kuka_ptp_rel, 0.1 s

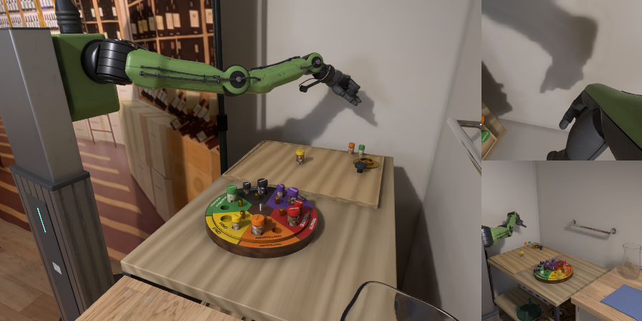R joints 68 39 31 -45 -49, 667 -685 214, 2 -78 -62, 100 3 0, 22, tips 15 21 125, 15 73 125, 6 43 74, -10 40 66. Torso joints 715. Base. Camera -471 -954 444, 76 52 -38, 56 -83 -2

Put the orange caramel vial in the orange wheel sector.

PTP_REL {A1 -0.26, A2 0.02, A3 0.47, A4 -0.27, A5 0.16}
GRIP(22.2)
SET_torso({t1 -9.7})
